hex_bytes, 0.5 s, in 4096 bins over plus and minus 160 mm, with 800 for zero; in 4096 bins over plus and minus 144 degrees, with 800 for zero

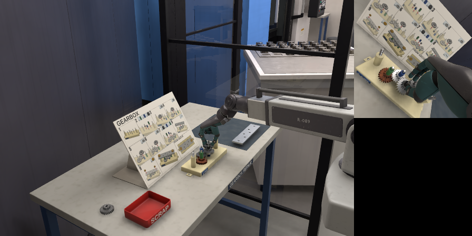R 120 685 1320, 0 100 0, -88 0 47, 21, tips 15 30 121, 23 66 123, 6 66 122, -9 32 78, -18 32 70. Base. Camera 778, -1 39 92, 100 3 0

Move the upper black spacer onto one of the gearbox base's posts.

8047FD8A8800800800B31800800800800800800800800800800800800800800800800800800
